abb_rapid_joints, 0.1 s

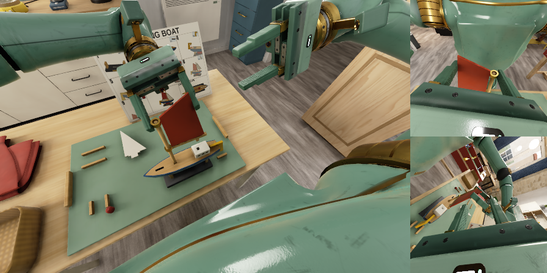R joints 125 93 -100 132 -36 64 23, 343 -193 349, 1 97 -26, 27 24 93, 50. L joints 115 -3 -109 66 -56 138 5, 351 -51 294, -95 -4 -32, 3 98 -20, 86. Torso joints 248. Base. Camera 167 -31 488, 48 -23 -84, -44 -90 0
T_ROB_R: MoveAbsJ [124.6,92.9,-99.7,132.4,-35.9,64.2,22.8], vmax, fine, tool0;
T_ROB_R: g_MoveTo 49.7;
T_ROB_L: MoveAbsJ [115.4,-2.7,-109.4,65.6,-56.3,138.4,5.3], vmax, fine, tool0;
T_ROB_L: g_MoveTo 85.7;
Set_torso [248.5];
Set_base [0.0,0.0,0.0];

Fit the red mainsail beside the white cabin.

T_ROB_L: MoveAbsJ [114.6,-2.8,-109.6,65.7,-56.3,137.5,5.5], vmax, fine, tool0;
T_ROB_L: g_MoveTo 75.8;
